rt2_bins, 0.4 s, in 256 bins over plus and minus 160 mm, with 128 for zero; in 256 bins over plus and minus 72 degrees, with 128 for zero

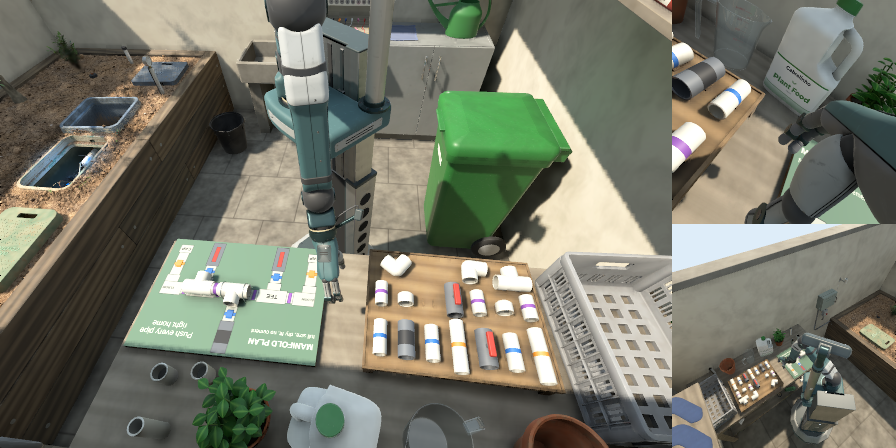R 299 420 1016, -18 14 -97, 77 63 -5, 76, tips 15 1 124, 23 92 125, 6 92 125. Base. Camera 537 697 1732, -39 -47 -79, -75 67 -2

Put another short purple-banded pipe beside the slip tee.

0 88 166 132 139 131 130 54 128 128 128 128 128 128 128 128 128 128 128 128
